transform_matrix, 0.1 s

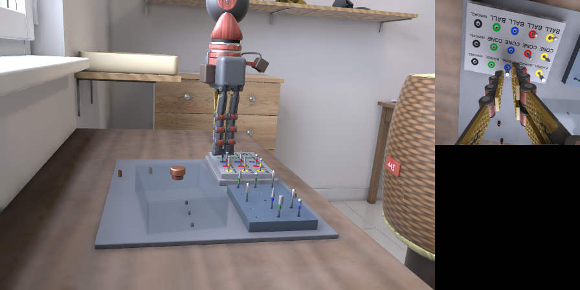R 557 -11 69, -1 -1 -100, -44 90 0, 13. Camera 546 726 251, 2 -97 -24, -100 -4 6
matrix: -0.900 -0.437 -0.011 0.557 -0.437 0.900 -0.006 -0.011 0.012 -0.001 -1.000 0.069; gripper: 0.013

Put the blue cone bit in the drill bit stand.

matrix: -0.900 -0.437 -0.010 0.551 -0.437 0.900 -0.007 0.003 0.012 -0.002 -1.000 0.087
